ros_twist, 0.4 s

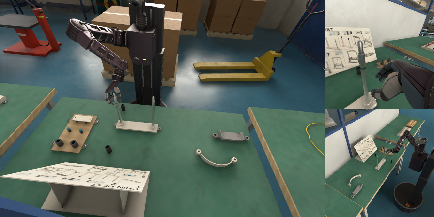R 517 -34 167, 46 38 -80, 65 -76 1, 26, tips 12 20 105, 20 59 105, 5 59 106, -8 34 55, -18 33 50. Base. Camera 1042 284 741, -68 -7 -73, -16 98 6

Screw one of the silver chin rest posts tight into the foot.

twist: {linear: {x: 0.001, y: -0.001, z: 0.021}, angular: {x: 0.00, y: 0.00, z: 0.00}}
gripper: {position: 0.027}
thumb: {thumb_x: 0.000, thumb_y: 0.000, thumb_z: 0.000}
index: {index_x: 0.000, index_y: 0.000, index_z: 0.000}
middle: {middle_x: 0.000, middle_y: 0.000, middle_z: 0.000}
ring: {ring_x: 0.000, ring_y: 0.000, ring_z: 0.000}
little: {little_x: 0.000, little_y: 0.000, little_z: 0.000}
cmd_vel: {linear: {x: 0.000, y: 0.000}, angular: {z: 0.000}}
